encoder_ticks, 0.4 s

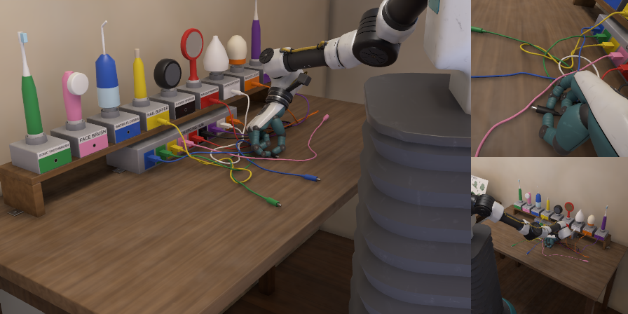R joints 17 46 46 88 -84 -67, 339 -482 -4, -25 34 -91, 80 60 0, 0, tips 18 35 106, 21 55 108, 6 44 65, -10 41 57, -21 40 52. Torso joints 427. Base. Camera 202 827 533, 16 -91 -38, -99 -16 -1
2246,2569,2570,3055,1094,1280,0,18,35,106,21,55,108,6,44,65,-10,41,57,-21,40,52,427,0,0,2048

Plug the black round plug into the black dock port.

2051,2683,2855,3200,1255,1520,0,19,48,99,21,43,101,6,45,62,-10,43,55,-21,41,51,427,0,0,2048
